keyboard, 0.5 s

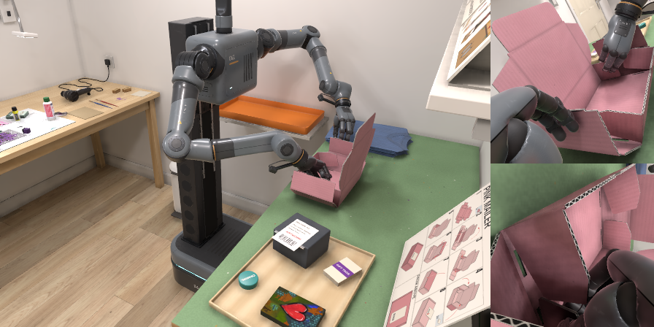R 278 693 1061, 53 67 -52, 55 20 81, 0, tips 17 37 123, 24 53 125, 6 50 123, -14 43 56. L 390 638 1368, -12 95 -29, -15 27 95, 60, tips 17 -8 123, 27 -85 125, 6 -85 125, -13 -40 67. Base. Camera 741, 0 49 87, 100 -1 0

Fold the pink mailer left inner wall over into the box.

R> index 0 -1 -1 L> a29 r1 s16 k1 q10
